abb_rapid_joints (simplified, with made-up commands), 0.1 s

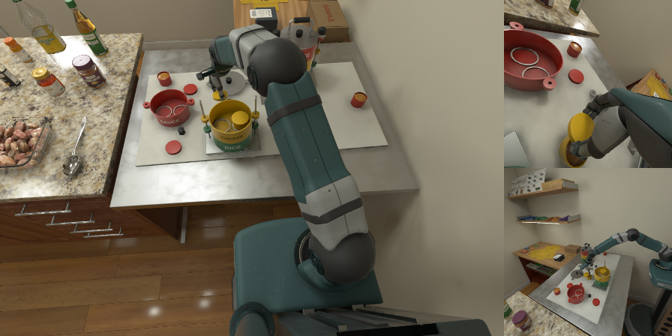R joints -20 53 70 31 0, 693 245 93, -20 -7 -98, 92 33 -21, 54, tips 15 12 125, 24 81 126, 7 81 126. Torso joints 712. Base. Head -4 62. Camera 4 168 764, 46 -3 -88, -7 -100 0
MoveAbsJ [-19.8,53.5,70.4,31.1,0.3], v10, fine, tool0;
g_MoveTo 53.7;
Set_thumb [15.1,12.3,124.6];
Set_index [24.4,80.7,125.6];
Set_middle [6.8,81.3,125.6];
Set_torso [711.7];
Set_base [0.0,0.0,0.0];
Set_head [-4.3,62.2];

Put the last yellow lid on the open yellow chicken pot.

MoveAbsJ [-17.9,53.0,69.2,37.2,0.2], v300, fine, tool0;
g_MoveTo 39.0;
Set_thumb [16.0,23.6,123.4];
Set_index [23.7,75.4,125.6];
Set_middle [6.7,73.8,124.4];
Set_base [0.2,0.0,0.0];
